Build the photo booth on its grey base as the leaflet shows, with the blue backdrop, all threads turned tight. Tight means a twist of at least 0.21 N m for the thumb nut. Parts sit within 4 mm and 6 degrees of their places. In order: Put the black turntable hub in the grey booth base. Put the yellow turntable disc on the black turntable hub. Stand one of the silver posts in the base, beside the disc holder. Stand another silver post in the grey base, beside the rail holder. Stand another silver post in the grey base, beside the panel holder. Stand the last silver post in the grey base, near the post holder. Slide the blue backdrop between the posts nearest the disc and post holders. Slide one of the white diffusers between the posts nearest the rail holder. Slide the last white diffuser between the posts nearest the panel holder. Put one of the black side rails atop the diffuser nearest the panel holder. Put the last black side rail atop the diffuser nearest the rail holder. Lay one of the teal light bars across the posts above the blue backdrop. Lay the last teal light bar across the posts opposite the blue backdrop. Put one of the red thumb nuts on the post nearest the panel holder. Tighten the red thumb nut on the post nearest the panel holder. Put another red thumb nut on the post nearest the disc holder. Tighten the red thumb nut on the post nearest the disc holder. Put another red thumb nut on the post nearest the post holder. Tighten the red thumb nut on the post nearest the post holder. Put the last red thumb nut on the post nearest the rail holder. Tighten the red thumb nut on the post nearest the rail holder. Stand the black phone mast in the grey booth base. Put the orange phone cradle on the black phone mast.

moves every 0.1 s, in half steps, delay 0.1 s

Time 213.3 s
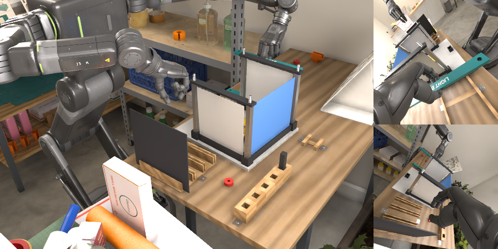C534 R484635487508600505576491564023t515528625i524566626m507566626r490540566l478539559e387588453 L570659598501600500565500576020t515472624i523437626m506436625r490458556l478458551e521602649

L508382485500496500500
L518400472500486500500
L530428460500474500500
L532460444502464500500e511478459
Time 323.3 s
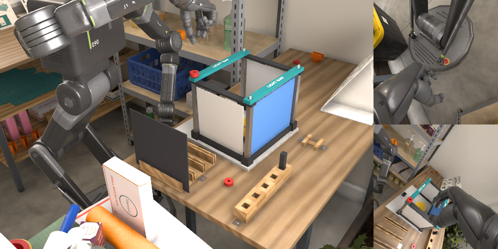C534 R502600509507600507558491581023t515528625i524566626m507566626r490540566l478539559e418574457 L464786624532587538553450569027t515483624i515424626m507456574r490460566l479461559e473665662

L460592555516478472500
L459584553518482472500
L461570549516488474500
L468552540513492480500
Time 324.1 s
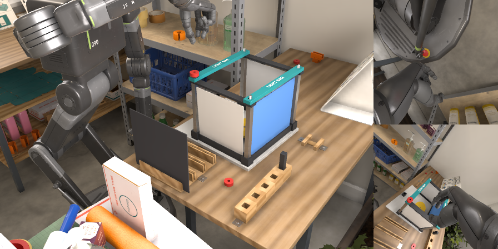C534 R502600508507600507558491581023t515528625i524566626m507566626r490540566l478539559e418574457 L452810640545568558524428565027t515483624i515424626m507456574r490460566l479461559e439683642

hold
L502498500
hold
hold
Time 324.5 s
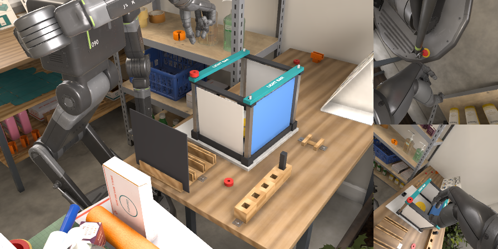C534 R502600509507600506558491581023t515528625i524566626m507566626r490540566l478539559e418574457 L453810640545568558524428565027t515483624i515424626m507456574r490460566l479461559e439683641

L500500500
hold
B502502505
B506509517
B511518533
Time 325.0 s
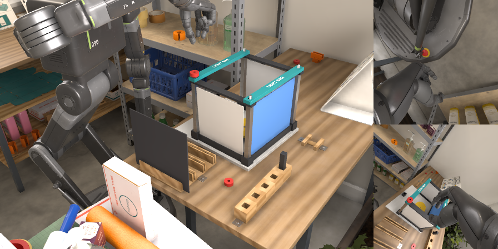C534 R502600509507600507558491581023t515528625i524566626m507566626r490540566l478539559e419574457 L453810641545568559523428565027t515483624i515424626m507456574r490460566l479461559e439683641

B516527549
B519534561
B521538569
B522539571
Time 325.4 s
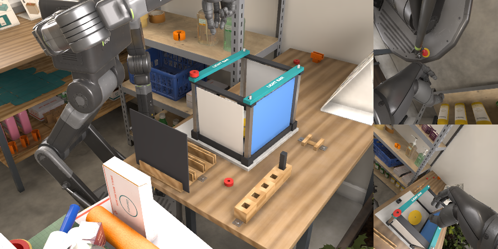C534 R520600528506600508547490588023t515528625i524566626m507566626r490540566l478539559e444574467 L454810653537568564515428568027t515483624i515424626m507456574r490460566l479461559e440683651

B521537569
B519533561
B515527549
B511519535
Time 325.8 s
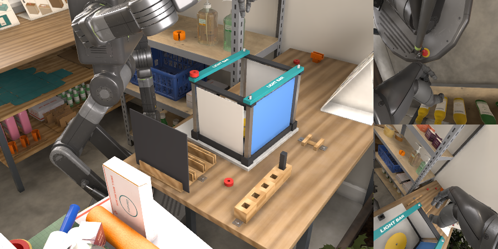C534 R543601563504600508529491595023t515528625i524566626m507566626r490540566l478539559e479574486 L453810671523568570502428570027t515483624i515424626m507456574r490460566l479461559e439683667

B506510519
B504504511
B509506518
B517511534
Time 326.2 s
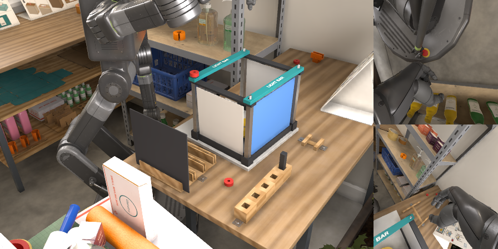C534 R548600576504600508522491597023t515528625i524566626m507566626r490540566l478539559e491574495 L451810678518568571496428569027t515483624i515424626m507456574r490460566l479461559e438683673

B525518550
B531523562
B535526569
B535526571
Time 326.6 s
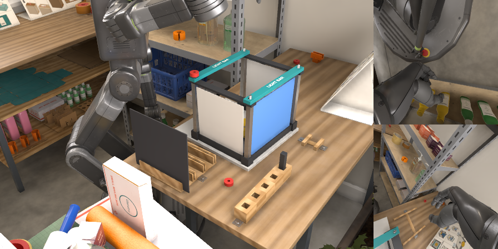C534 R560600597503600509509490599023t515528625i524566626m507566626r490540566l478539559e515574511 L450810686509568573487428568027t515483624i515424626m507456574r490460566l479461559e439683679

B533525568
B529521559
B523516546
B515511532
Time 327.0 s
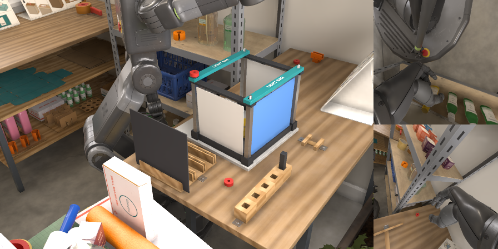C534 R573601633500600509490491599023t515528625i524566626m507566626r490540566l478539559e544574538 L448810698494568573474428565027t515483624i515424626m507456574r490460566l479461559e437683689

B507505515
hold
hold
hold
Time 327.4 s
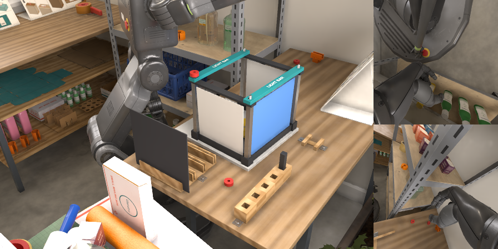C534 R575600644500600509484491598023t515528625i524566626m507566626r490540566l478539559e552574547 L446810701490568573470428563027t515483624i515424626m507456574r490460566l479461559e436683692

hold
hold
hold
hold
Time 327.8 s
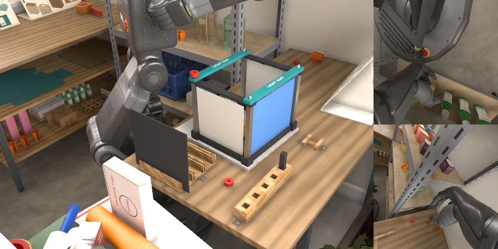C534 R575600643500600510484491598023t515528625i524566626m507566626r490540566l478539559e552574547 L446810701490568573471428563027t515483624i515424626m507456574r490460566l479461559e436683691

hold
hold
Rt500497500i499505501m499498498
Rt500486501i497518502m499486487
